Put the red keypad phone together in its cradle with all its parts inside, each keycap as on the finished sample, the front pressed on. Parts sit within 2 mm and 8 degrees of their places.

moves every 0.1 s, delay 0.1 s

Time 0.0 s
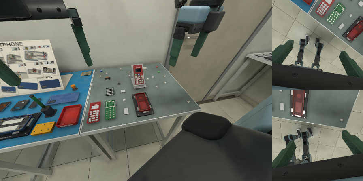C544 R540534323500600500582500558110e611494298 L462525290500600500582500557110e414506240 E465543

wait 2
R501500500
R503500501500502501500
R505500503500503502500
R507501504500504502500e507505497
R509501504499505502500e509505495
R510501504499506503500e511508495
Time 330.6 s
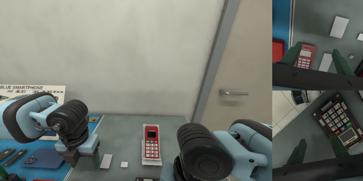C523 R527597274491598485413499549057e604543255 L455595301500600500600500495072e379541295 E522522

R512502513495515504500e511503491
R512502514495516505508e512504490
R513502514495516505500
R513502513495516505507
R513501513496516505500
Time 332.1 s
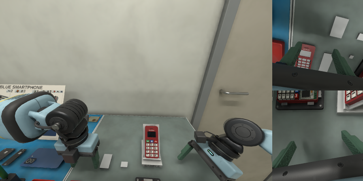C523 R547599296448585491483500599109e621553238 L455594301499600500600501495072e379541295 E522522

R505501505500504502500
R502500502500502501500
R501500500500501501500
hold
R500500500
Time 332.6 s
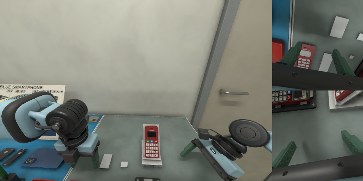C523 R549599298444583495491500600109e622555236 L455594301499600500600501495072e379541295 E522522

B499500500
B490500500
B475500500
B461500500
B454500500
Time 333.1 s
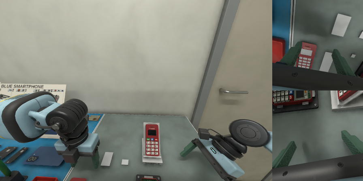C523 R549599297444583495491500600109e622554235 L455594301499600499600501495072e378540293 E522522

B456500500
B469500500
B487500500
hold
hold
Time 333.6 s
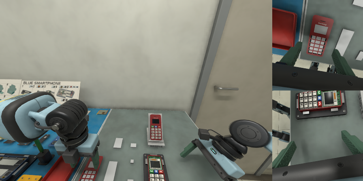C522 R549599298444583496491499600109e623555237 L455594302500600500600500495072e379541296 E522522

hold
hold
hold
hold
hold
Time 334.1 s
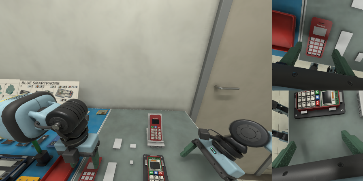C523 R549599298444583495491500600109e622555236 L455594301499600500600501495072e379541295 E522522

hold
L500502499
L500505499500500500503
L500509498
L499512496500500500497
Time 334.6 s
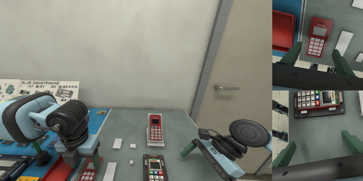C523 R549599298444583495491500600109e622555236 L455595301499600500600501495074e379541295 E522522

L499515495
L500517495
L500516496500500500497
L500514497
L500510498
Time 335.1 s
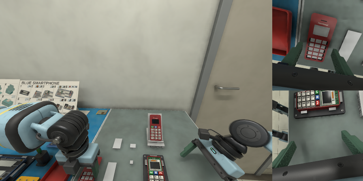C523 R549599298444583495491500600109e622555236 L455603299499600500600501495068e378544295 E522522

L499506499
L499503500
hold
hold
hold
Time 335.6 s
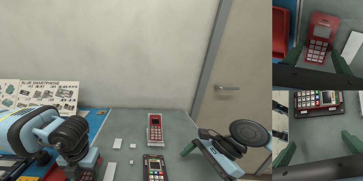C523 R549599298444583495491500600109e622555236 L455606298499600500600501495068e378546295 E522522

L500501500
L500502500
L501503499
L501504499
L500503500
hold
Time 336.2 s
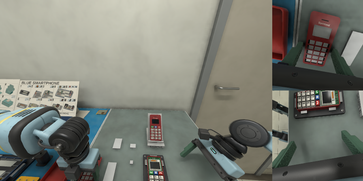C523 R549599298444583495491500600109e622555236 L455608298499600500600501495068e378546295 E522522

hold
hold
L501501500
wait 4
L500500500500500500496
hold
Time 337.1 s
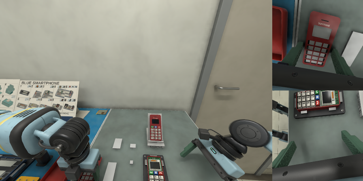C523 R549599298444583495491500600109e622555236 L455608298499600500600501495068e379546296 E522522

hold
L500500500500500500496
hold
L500500500500500500496
hold
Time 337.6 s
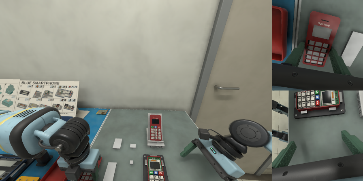C523 R549599298444583495491500600109e622555236 L455608298499600500600501495057e379546296 E522522

L500500500500500500496
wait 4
L499499500
L500497500
L503493500
L507491500
L512488501
